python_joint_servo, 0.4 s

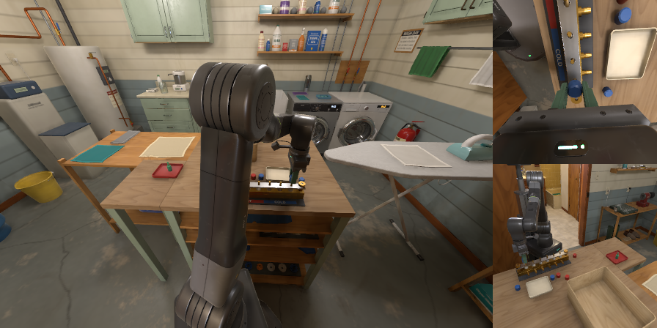R joints 47 25 81 0 74 66, 331 -390 972, 0 1 -100, 92 -40 0, 27. Torso joints 357. Base. Camera -87 -32 1415, 76 -28 -58, -35 -94 0
arm.servo_j([0.827, 0.444, 1.416, 0.003, 1.285, 1.151])
arm.gripper.move(0.027)
torso.move(0.357)
base.move(0.000, 0.000, 0.000)

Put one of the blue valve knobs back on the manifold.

arm.servo_j([0.826, 0.466, 1.450, 0.003, 1.229, 1.152])
arm.gripper.move(0.000)
